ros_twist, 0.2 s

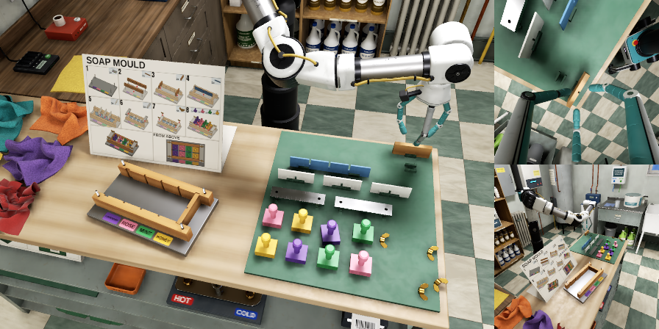R 593 -61 84, 0 0 -100, -56 83 0, 48, tips 0 -20 200, 31 18 199, -31 18 199. Base. Camera 898 -878 914, -51 39 -76, 66 75 -6

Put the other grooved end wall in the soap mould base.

twist: {linear: {x: -0.002, y: 0.004, z: -0.038}, angular: {x: 0.00, y: 0.00, z: 0.00}}
gripper: {position: 0.048}
thumb: {thumb_x: 0.000, thumb_y: 0.000, thumb_z: 0.000}
index: {index_x: 0.000, index_y: 0.000, index_z: 0.000}
middle: {middle_x: 0.000, middle_y: 0.000, middle_z: 0.000}
cmd_vel: {linear: {x: 0.000, y: 0.000}, angular: {z: 0.00}}
